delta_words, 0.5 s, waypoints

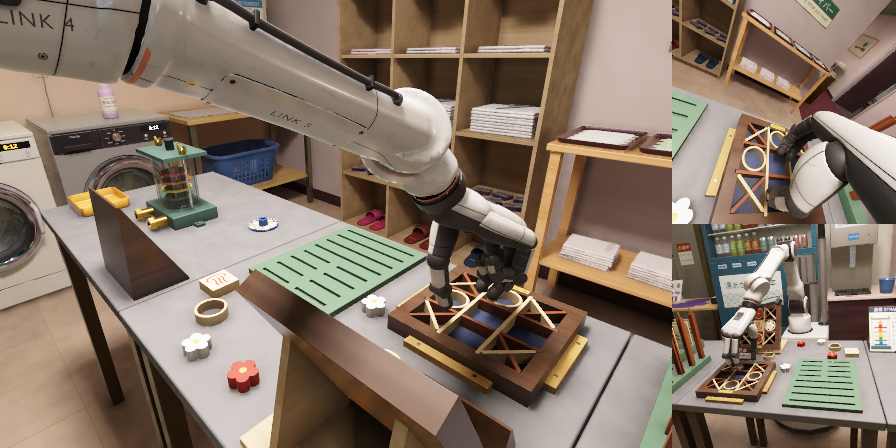R 195 342 512, 3 100 2, 93 -3 37, 58, tips 21 27 177, 34 106 178, 9 106 178, -14 57 94, -30 56 84. Base. Camera 416, -1 40 92, 100 2 0

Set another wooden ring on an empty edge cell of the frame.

R left 129 down 3 near 79 tipnear 1 cw 34 tipleft 1 open 1t500500500i500500500m500500500r500500500l500500500 B500500500
